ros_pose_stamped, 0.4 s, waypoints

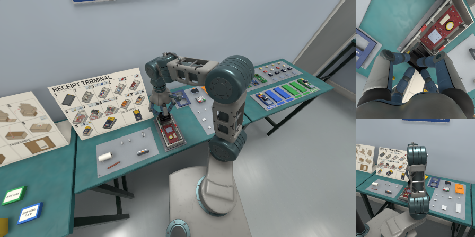R 465 214 99, 0 0 -100, -30 95 0, 45, tips 0 -31 157, 17 0 152, 0 33 157, -17 0 152. Base. Camera 14 158 637, 59 -4 -81, -6 -100 0
pose: {position: {x: 0.4650, y: 0.2137, z: 0.0992}, orientation: {x: 0.152, y: -0.988, z: -0.001, w: 0.002}}
gripper: {position: 0.0446}
thumb: {thumb_x: 0.0000, thumb_y: -0.0310, thumb_z: 0.1573}
index: {index_x: 0.0170, index_y: 0.0000, index_z: 0.1518}
middle: {middle_x: 0.0000, middle_y: 0.0326, middle_z: 0.1573}
ring: {ring_x: -0.0168, ring_y: 0.0000, ring_z: 0.1521}
base: {forward: 0.0000, left: 0.0000, turn_left: 0.000}

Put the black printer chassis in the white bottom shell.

pose: {position: {x: 0.4660, y: 0.2124, z: 0.0957}, orientation: {x: 0.164, y: -0.986, z: 0.000, w: -0.002}}
gripper: {position: 0.0297}
thumb: {thumb_x: 0.0000, thumb_y: -0.0193, thumb_z: 0.1533}
middle: {middle_x: 0.0000, middle_y: 0.0165, middle_z: 0.1512}
ring: {ring_x: -0.0159, ring_y: 0.0000, ring_z: 0.1518}
